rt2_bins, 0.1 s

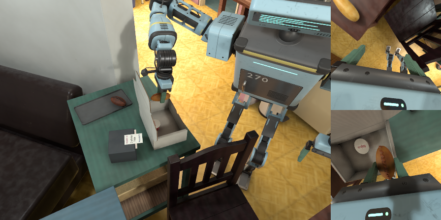R 364 -415 121, 9 -9 -99, -68 -73 0, 45. L 435 249 169, 0 0 -100, 0 -100 0, 110. Base. Camera 1035 -4 856, -60 -34 -72, -50 87 0

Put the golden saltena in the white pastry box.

0 134 132 120 129 128 131 153 128 128 128 128 128 128 0 128 128 128
